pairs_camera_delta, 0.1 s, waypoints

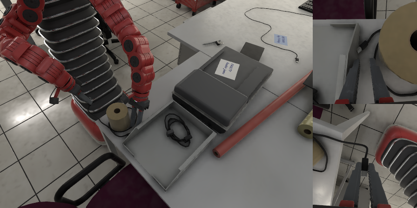R -316 -14 843, 23 44 87, -84 -36 41, 14. L -93 94 805, -18 87 47, -80 -41 44, 20. Camera 730, 2 -60 -80

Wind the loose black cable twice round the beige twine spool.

R: position x=-1 y=+0 z=+0 rotation rx=+0.0 ry=-0.1 rz=+0.3 grip=-14 | L: position x=-1 y=+2 z=-1 rotation rx=-0.6 ry=+1.5 rz=+0.8
